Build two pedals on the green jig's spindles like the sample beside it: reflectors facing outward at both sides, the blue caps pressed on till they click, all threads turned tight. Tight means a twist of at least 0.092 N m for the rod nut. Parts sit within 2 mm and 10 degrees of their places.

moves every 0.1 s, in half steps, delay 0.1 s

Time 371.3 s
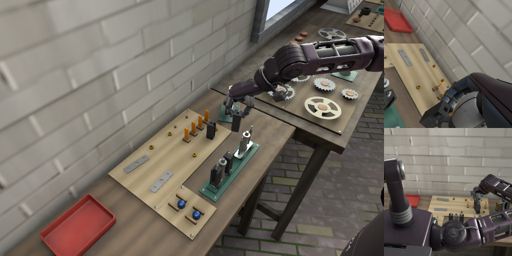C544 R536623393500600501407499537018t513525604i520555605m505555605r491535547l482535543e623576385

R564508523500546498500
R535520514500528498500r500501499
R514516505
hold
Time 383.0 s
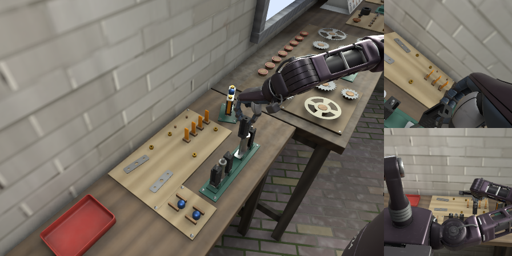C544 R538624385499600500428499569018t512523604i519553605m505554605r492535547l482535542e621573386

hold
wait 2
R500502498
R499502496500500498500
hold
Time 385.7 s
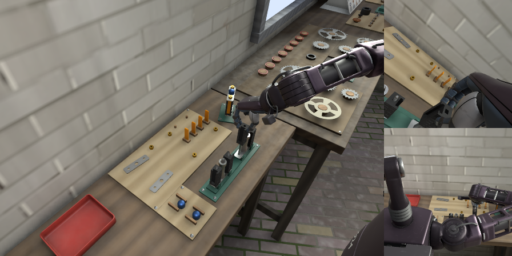C544 R537631385499600502429498570018t512523604i519553605m505554605r492535547l482535542e619576386

R500560498
R500560498
R500550498
R500534498t501507498i499496499m500496498
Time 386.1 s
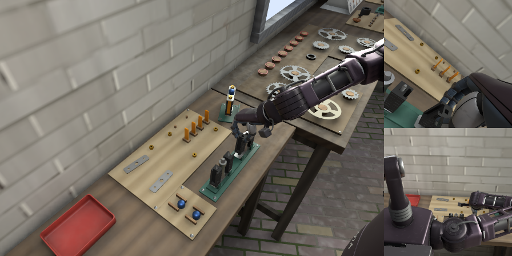C544 R538642385499600502429498570018t512523604i520553605m505554605r491536547l482535542e617579387

R500518498t500503500i500499500m500499500
Rt500499500i500501500m500501500
Rt500497500i500503500m500503500
Rt500495500i500505500m500505500
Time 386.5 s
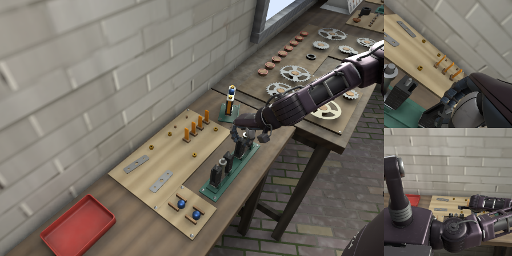C544 R538646385499600502429498570021t512521605i520554605m505556605r491536547l482535542e616581388

hold
Rt500498500i500504500m500503500r500499502l500500501
Rr500498505l500498504
Ri500502500r500500504l500499503
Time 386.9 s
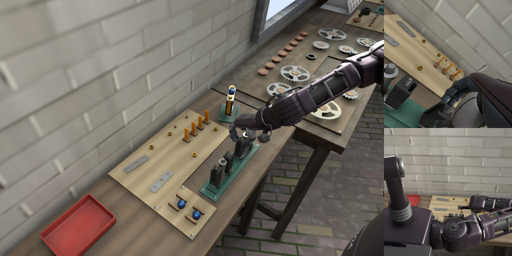C544 R538646385499600502429498570029t512518605i520559605m505560605r491535548l481535543e616581388

Rr500500502l501499505
Rr500500502l501499503
Rl501499503
hold
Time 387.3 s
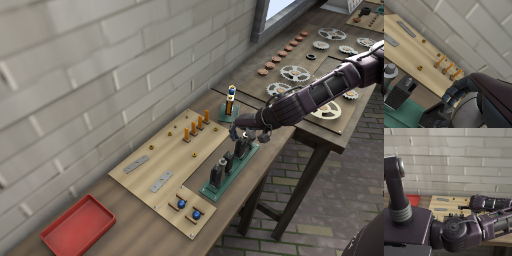C544 R538646385499600502429498570030t512518604i520560605m505560605r491534552l482533548e616581388

Rr500500502l500500502
R499486496t500488500i500512500m500512500
R500462498t500477500i500524500m500524500r500500502e507482496
R500456498t500474499i500526499m500527500
R500474498
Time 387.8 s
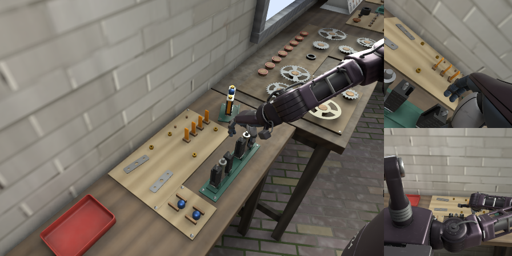C544 R537640385499600502429498570071t512498605i520582606m505582606r491534555l482533550e617578387

Ri500507499
hold
hold
hold
Ri499500500m500494500
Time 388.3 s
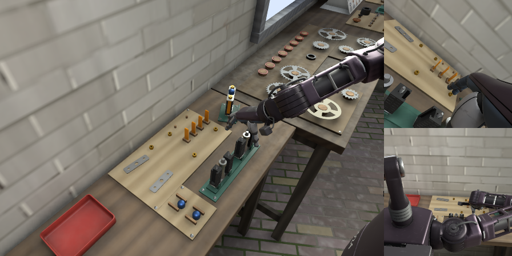C544 R538640385499600502429498570081t512490603i520589604m505590605r491534555l482533550e618578387

Ri497500500m499474496
Ri494500500m499455479
Ri494500500m500457465
Rm502474463
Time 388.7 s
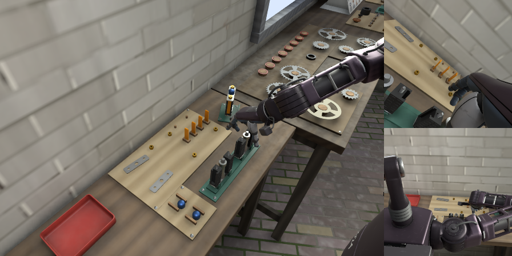C544 R538640385499600502429498570065t512490603i515589604m504545586r491534555l482533550e618578387

hold
hold
Rm500500497
R498498499t500505501i499495501
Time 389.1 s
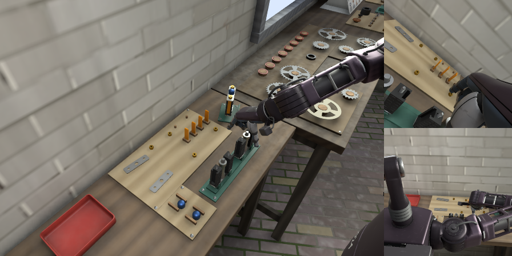C544 R538640385499600502429498570059t512490603i513587604m505536563r491534555l482533550e618578387

R492490502t500511501i499488501
R483482506t500515501i500488501
R477478508t500512500i500492499
R473482509t500511500i500493499
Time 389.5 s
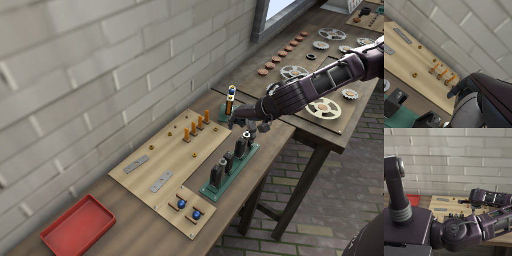C544 R536637386499600502429498570041t512502605i512575606m505537563r491534555l482533550e617577387

R464492513t500512500i500491500
R452502521500498500500t500512500i500488500
R444508525t500510500i500488500
R442510525t500500499i500497499
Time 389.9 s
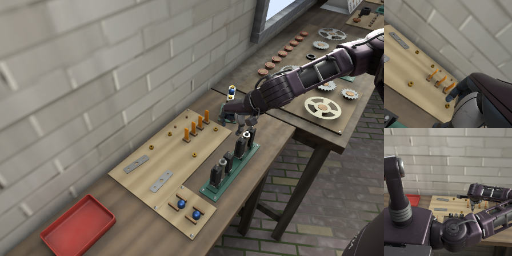C544 R526637390499600501428499570019t512517605i512561606m505537563r491534555l482533550e608575389

R442510525500500500500t501506499i501492499m500500498r500500499l501500498e445492504
R442510525500498500500t500499500i500498500m500500499r500499500l501500500e445494502
R442508525t501505499i501494499l500500499e444498500
R444510523500498500500t500501500i500501500m500500501l500500501e448502499
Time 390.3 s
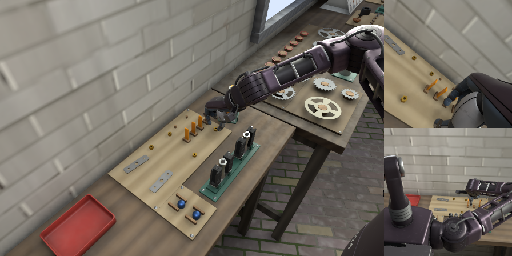C544 R516639395500600501428499569015t513519604i513557605m505537561r491534555l482533550e599574389

R444510523t500503500i500497500e448504497
R444510525500498500500t499500501i499502501e447504495
R444510525t500503500i500497500
R448510522t500499500i500502500
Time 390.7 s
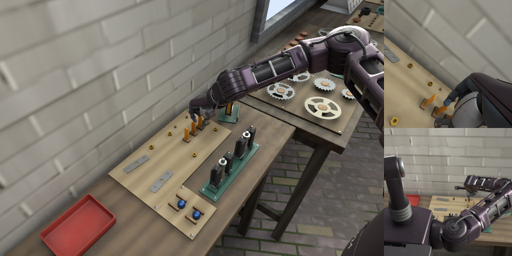C544 R505641401500600500427500568012t513521604i513556605m505537562r491533555l482533550e588575389

R462516514t500499500
R477522508
R487524505500498502500
R488522503
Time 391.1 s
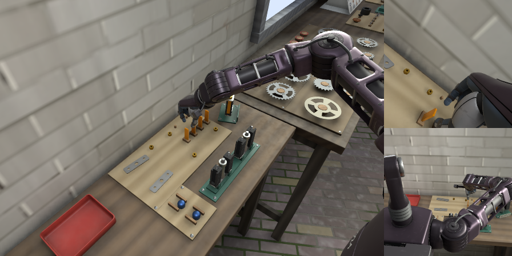C544 R498645404500600500427500568013t513521604i513557605m505537562r491533555l482533550e580577388

R492514502
hold
R500500498
hold
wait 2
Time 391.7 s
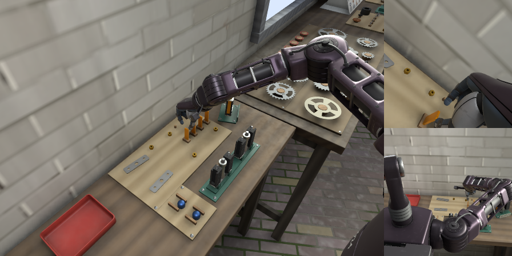C544 R497648405500600500426500568014t513521604i513558605m505537562r491533555l482533550e578580387

hold
R501496496
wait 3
R501504498500494500500
R501512498500490500500
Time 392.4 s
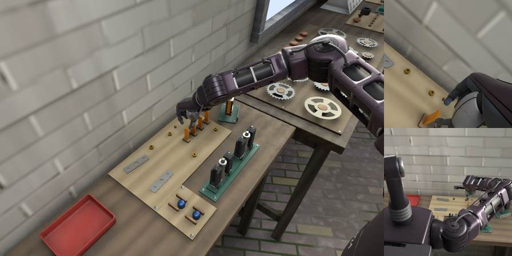C544 R497647405500600500426500567014t513521604i513558605m505537562r491533555l482533550e578579388

R501522498500492498500
R501526498500496500500
R501518498
hold
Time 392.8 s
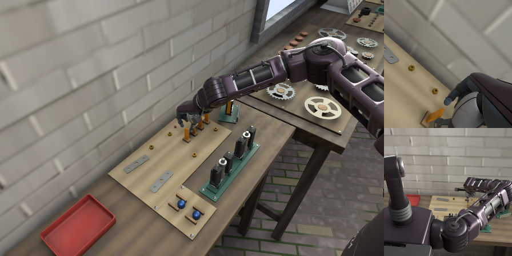C544 R497651405500600500423500564014t513521604i513558605m505537562r491533555l482533550e578581388

hold
Rt500505500i500496500
hold
Rt500505500i500496500
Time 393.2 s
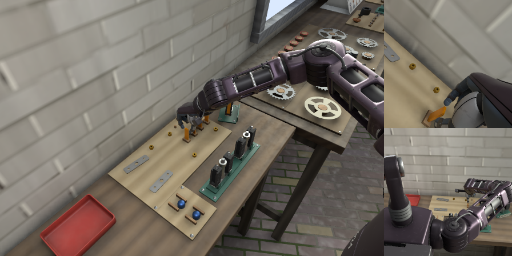C544 R497652405500600500423500564011t513523604i513556605m505537562r491533555l482533550e578582388

Rt500504500i500495500
Rt500504500
Rt500504500i500495500
Rt500502499i500498499
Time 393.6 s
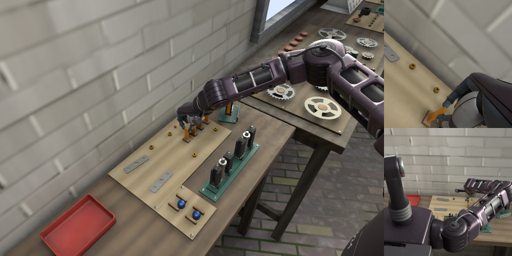C544 R497652405500600500423500564004t513527605i513552606m505537562r491533555l482533550e578582388

Rt500506498i501493498m500500499r500501499l500500499
Rt501508497i502492497m500500497r500500497l501500498
hold
Rt501508498i501492498m500500497r500500498l501500498
Rm500500497r500500498l501500498
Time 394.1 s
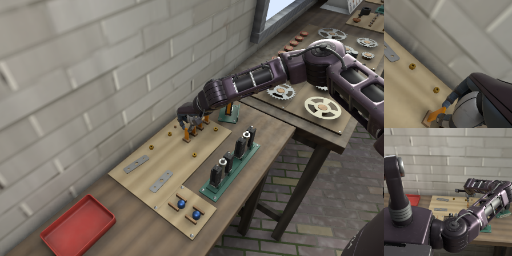C544 R497652405500600500423500564003t513528604i514550605m505537560r491534553l482533549e578582388

Rr500500498
Ri501492497m500500497r500500498l500500498
R501482496
R500454494m500500498r500500498l500500498e506472500
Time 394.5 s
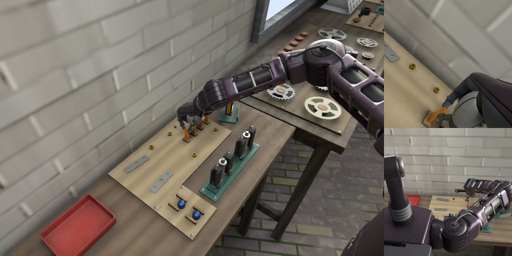C544 R497652405500600500423500564003t513528604i513550605m505537557r492533551l483533546e578582388

R507424480e519454501
R519410452m500501498r500501498l500501499e533444502
R529404428e537446501
R536404414500498498500e539446498
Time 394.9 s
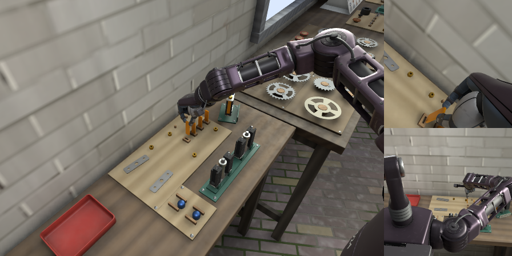C544 R498640401499600500423499564003t513528604i513550605m506537555r492534549l482533545e581574388

R537406410e536446495
R538408408r500501499l500501499
R538414406
R539418403500498500500
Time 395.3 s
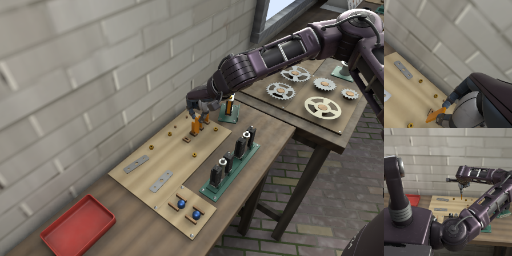C544 R506619382500600500422500563004t513528604i513550605m506538554r492535548l482534544e590562386

R539446403e508450483
R540484405e497452482
R533528419e483478490
R521564445e471514501
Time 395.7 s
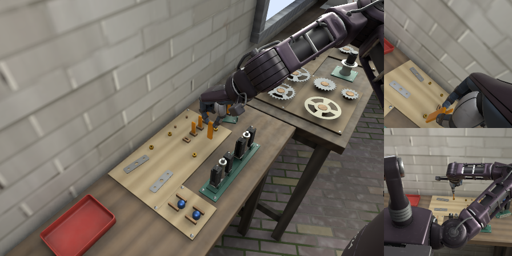C544 R513610365499600501422499562004t513528604i513550605m506538554r492535547l482535543e590554384

R511586470e470536510
R505588486
R502566491
R500532494
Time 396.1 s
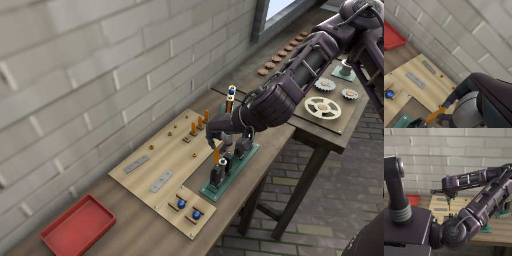C544 R516625358500600500422500562004t513528604i513550605m506538554r492535547l482535543e584559385

R501508496500498500500
hold
hold
R500500498500502500500
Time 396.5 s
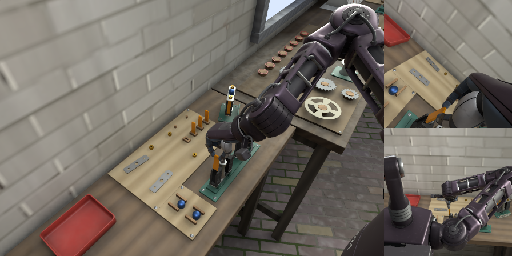C544 R516629358500600500421500562004t513528604i513550605m506538554r492535547l482535543e583562386

R498502499502504500500
R500504498502506500500
R500508498502506500500
R500512498
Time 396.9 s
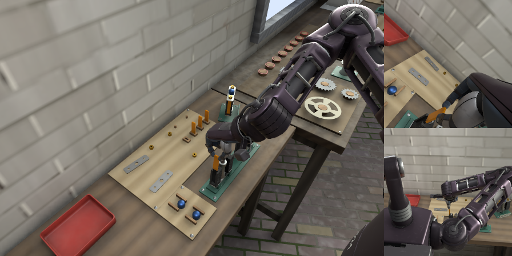C544 R516630358500600501423499564004t513528604i513550605m506538554r492535547l482535543e582562385

R500512498
R500512498
hold
hold
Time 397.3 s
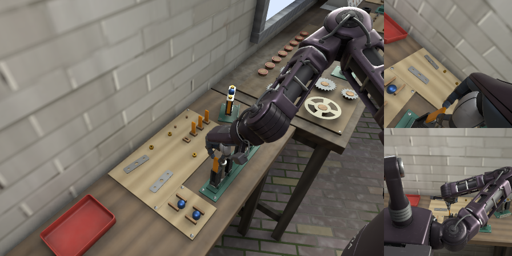C544 R516632358500600501424499565004t513528604i513550605m506538554r492535547l482535543e581564386

hold
R499524496
R499548496e485526504
R500554498502502500500
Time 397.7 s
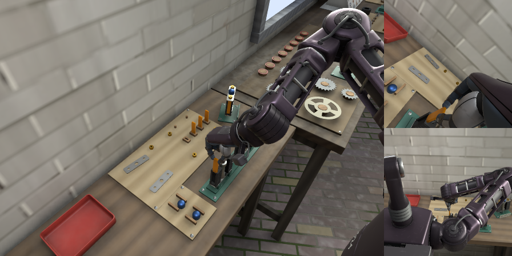C544 R516635358500600501424499565004t513528604i513550605m506538554r492535547l482535543e579567386

R500540498t501506498i501495498r500501500
R501522498t500502500i500498500r500501500
Rt500499500i500501500r500499500
Rt500497500i500503500r500499500
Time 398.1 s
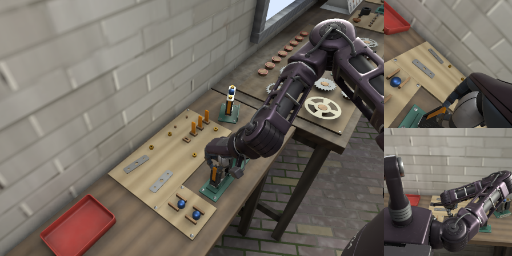C544 R516642358500600502424499565004t513528604i513551605m506538554r492536547l482535543e577570386

Rt500495500i500505500
Rt500495500i499505500m500499504r500500503l500500501
Rm500500504r500499503l501498505
Rm500499506r500499506
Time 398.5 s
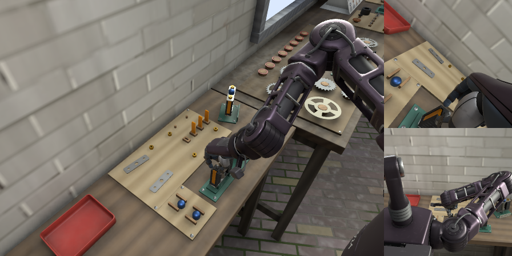C544 R516642358500600502424499565011t512523605i513555605m506538554r492535548l482535544e577570386

Rm500500503l500499502
Rl500500501
Rm500500502r500500502l500500501
hold
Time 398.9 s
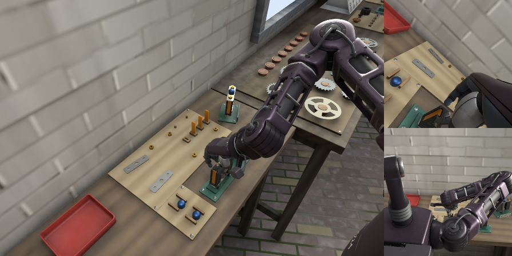C544 R516642358500600502424499565013t512521605i512557605m506537560r492534554l482533548e577570386

Rl500500501
Rm500500502l500500501
R500482498l500500501
R498448500
R493426520
R486424551e551454499
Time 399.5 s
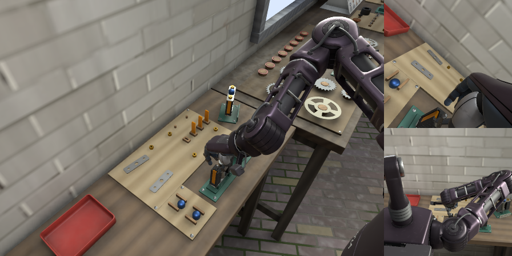C544 R516636358500600502424499565013t512521605i512557605m506537562r492534555l482533550e580565386

R477454586500498498500e555476504
R470496615498498499500e546504509
R465532629
R465546635
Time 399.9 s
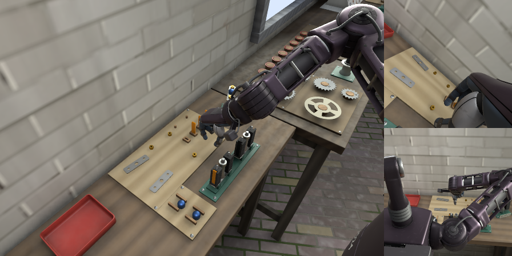C544 R512629373501600501424500565013t512521605i512557605m506537562r492534555l482533550e588563387

R465548635500498502500
R465548635e481548507
R470552615e474550505
R479560580
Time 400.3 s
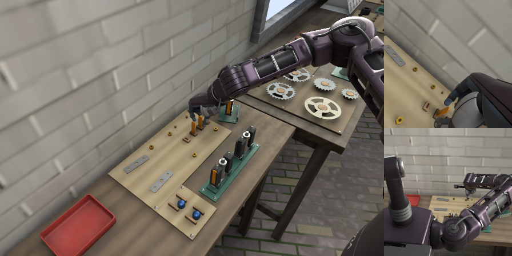C544 R505638401500600500423501564013t512521605i512557605m506537562r492534555l482533550e587571388

R490550540
R495528514
hold
hold
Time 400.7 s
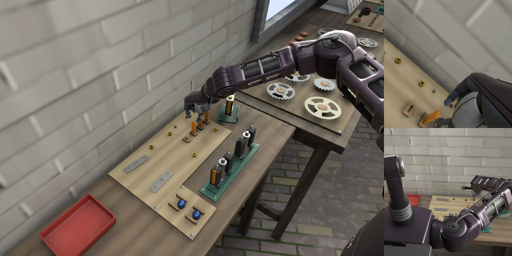C544 R503647412500600500423500564013t512521605i512557605m506537562r492534555l482533550e583578388

hold
hold
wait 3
R499506496500498498500
R501512496500496498500
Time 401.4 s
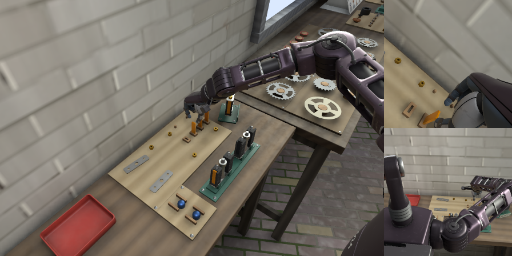C544 R503647412500600500423500564013t512521605i512557605m506537562r492534555l482533550e583578388

R501522498500496500500
R502524500
R500518498
R499506496
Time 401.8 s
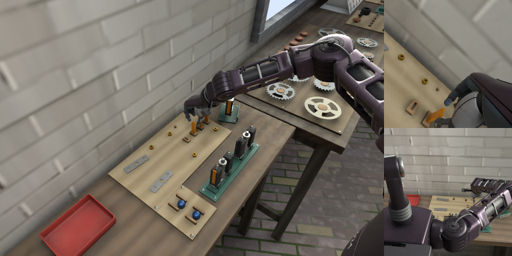C544 R503651412500600500422500562013t512521605i512557605m506537562r492534555l482533550e582580388

hold
Rt500505500i501495500
hold
Rt500505500i500495500
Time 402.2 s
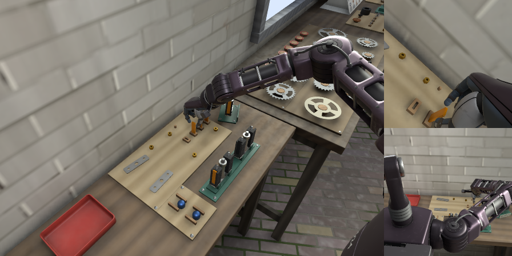C544 R503652412500600500422500562012t512522605i512556605m506537562r492534555l482533550e582581388

Rt500505500i500495500
Rt500505500i500495500
Rt500501500i500499500
Rt501505498i501494498m500500499
